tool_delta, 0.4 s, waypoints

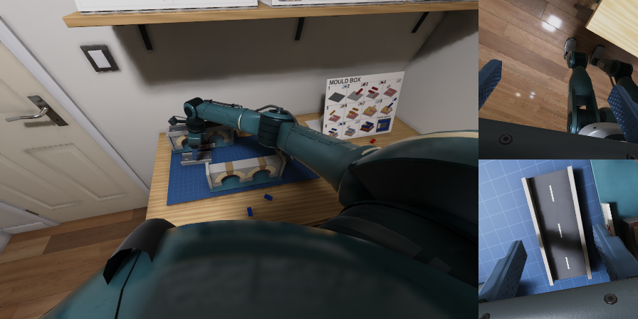R -193 512 480, -21 98 -3, -13 0 99, 69. L -390 216 31, 0 100 0, 90 0 44, 110. Base. Head -26 50. Camera 1408, 0 77 64, 100 0 0

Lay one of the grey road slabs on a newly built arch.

R495501539 L500500500 B500500500 E500499
